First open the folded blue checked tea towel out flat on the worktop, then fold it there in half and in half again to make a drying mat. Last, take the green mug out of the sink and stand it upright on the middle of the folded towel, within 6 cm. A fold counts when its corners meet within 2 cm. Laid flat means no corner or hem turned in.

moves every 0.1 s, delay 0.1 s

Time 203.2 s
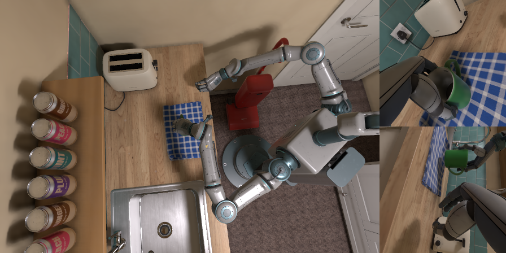C577 R519779377428563529454489412033t515524622i521571623m504571623r487571619l472574608e639711385 L497771315500600500587500450074t515497623i521405621m504412623r487412620l472412605e538737218

L500498501t502472497i499508502m500506500
Lt501479498i500504501m500504500
Lt501483499i500504501m500503500
Lt502473497i500511502m501505500
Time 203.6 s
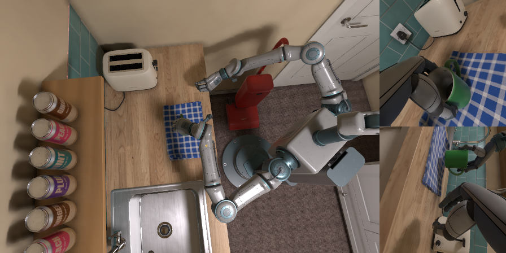C577 R519779377428563529454489412033t515524622i521571623m504571623r487571619l472574608e639711385 L497771316500600500587500450075t515496623i521402621m504411623r487412620l472412605e538737218

Lt502465494i499516503m501508500
L501503499t503463494i499516503
L501510499m500509499
L500513500t503465494
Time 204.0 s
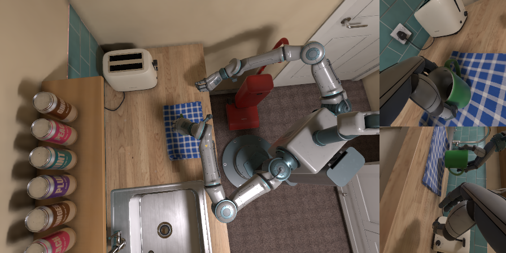C577 R519780377428563529454489412033t515524622i521571623m504571623r487571619l472574608e639711385 L497771316500600500587500450074t515496623i521403621m504411623r487412620l472412605e538737218

L500513500
L500510500
L501508500m501507500
L501504500
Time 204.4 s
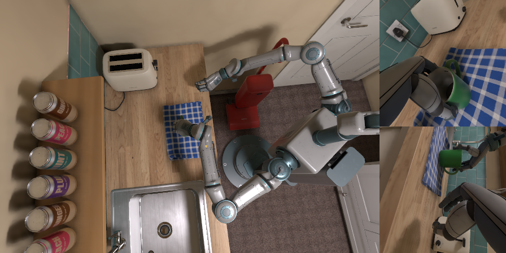C577 R519780377428563529454489412033t515524622i521571623m504571623r487571619l472574608e639711385 L497777316500600500587500450075t515497623i521402621m504412623r487412620l472412605e539737217

L500501500
hold
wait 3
L501500500i499514502
L501502500t502473497i499510502m500505499
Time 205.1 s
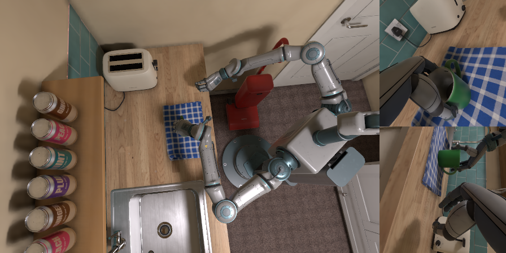C577 R519779377428563529454489412033t515524622i521571623m504571623r487571619l472574608e639711385 L497778316500600500587500450075t515497623i521402621m504412624r487412620l472412605e539737217

Lt501491500i500503501m500502500
Lt500502500i500497499m500499500r500499500l500499500
Lt500504500i500497499m500497500r500496500l500497499
Lt500505500i500496499m500495500r500494500l500495498
